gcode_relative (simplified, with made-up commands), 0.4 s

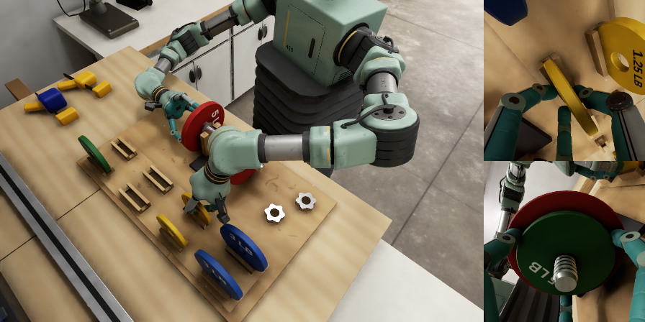R 489 19 105, -26 97 -1, 0 -1 -100, 115, tips 0 -64 147, 56 36 147, -55 35 146. L 613 240 71, 31 -18 -93, 92 31 25, 22, tips 0 19 147, 16 -9 147, -18 -10 147. Base. Camera 720 585 738, -33 -49 -81, -83 55 1

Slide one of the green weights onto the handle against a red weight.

T1 G91 G1 X0.4 Y-2.2 Z-0.5 A0.0 B0.0 C0.0 S124.6
T1 M100 (thumb) 0.0 -9.3 -0.5
T1 M100 (index) 10.3 6.3 -0.4
T1 M100 (middle) -9.5 6.1 -0.3
T2 G91 G1 X-0.2 Y1.0 Z-0.1 A0.0 B0.0 C0.0 S12.6
T2 M100 (thumb) 0.0 2.7 0.2
T2 M100 (index) -5.5 3.1 -0.3
T2 M100 (middle) 4.3 2.8 0.1
M100 (base) 0.0 0.3 0.0
